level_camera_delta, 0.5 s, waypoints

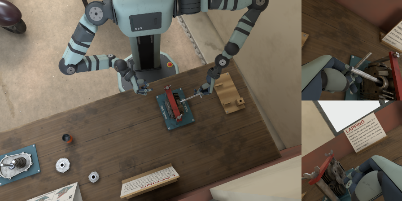R -27 1234 457, 97 17 -16, -16 1 -99, 0, tips 17 37 67, 15 40 104, 5 37 62, -8 34 55. L 197 1218 428, -91 29 -30, -42 -62 66, 0, tips 13 -51 97, 19 -37 103, 4 -27 96, -9 -37 46. Base. Camera 1335, -2 95 31, 100 2 0

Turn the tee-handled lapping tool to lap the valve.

R500500499t500500500i500499500m500500500r500500500 L500488500622460541500t506477481i495516490m500503498r500500501 B500500500
